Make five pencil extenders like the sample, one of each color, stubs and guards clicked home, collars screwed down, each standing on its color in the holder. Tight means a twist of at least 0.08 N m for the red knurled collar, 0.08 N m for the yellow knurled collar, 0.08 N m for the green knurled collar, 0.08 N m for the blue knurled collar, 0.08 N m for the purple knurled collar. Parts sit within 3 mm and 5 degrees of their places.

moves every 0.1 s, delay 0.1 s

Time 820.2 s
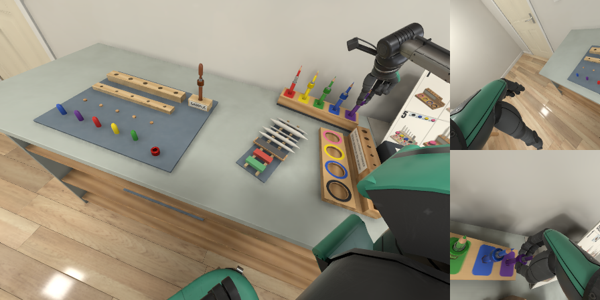C549 R627575383508599491572501569013t521533623i523561625m506559625r490542556l478542551e613529284 L384483274500600500575500434096t515512623i521394624m504394625r487393622l472396602e390494201 E468539

Rt498515495i498490496
hold
hold
Rt498515495i499490497
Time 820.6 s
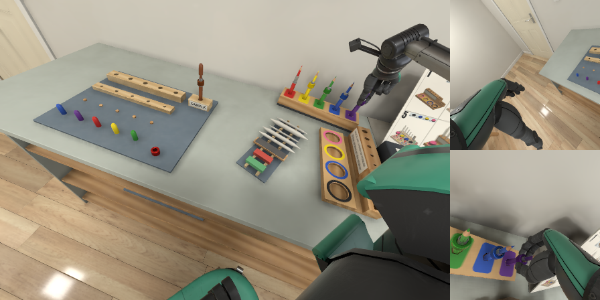C549 R628575383507599491571501570013t519533623i523561625m506560625r490542556l478542551e613529284 L384483274500600500575499434096t515512623i521394624m504394625r487393622l472396602e390494200 E468539

Rt499510497i499493498m500495498
R499499500t500502500i500499500m500499500
R500498500t501499500i499501500m500501500
R500498500t501499500i499502500
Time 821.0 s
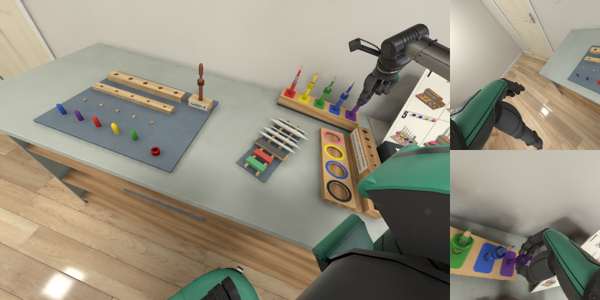C549 R627575383507599491571501570016t518531624i524562625m506561626r490542556l478542551e613529284 L384483274500600500575499434096t515512623i521394624m504394625r487393622l472396602e390494200 E468539

R500496500t501499499i499502499m500502499
R500491500t501498500i500502500
R500481500t499494500i500506500m500508500r500499502l500499502
R500464500t497494500i501506500r501497503l500499504
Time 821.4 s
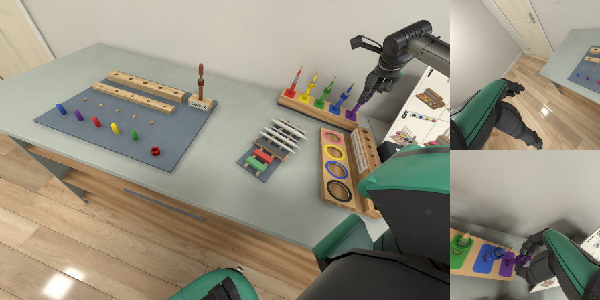C549 R627571383507599491571501571022t519528624i523566625m506564625r490542556l478541551e613529284 L384483274500600500575499434096t515512623i521394624m504394625r487393622l472396602e390494200 E468539

R494456498500499500500t497496500i501504500r500498506l500499503
R476467491500495500500t497498500m501502500r500499504l501499505e502501496
R458483486500491499500r500500503e505502490
R450493483500489499500r500500502l501499504
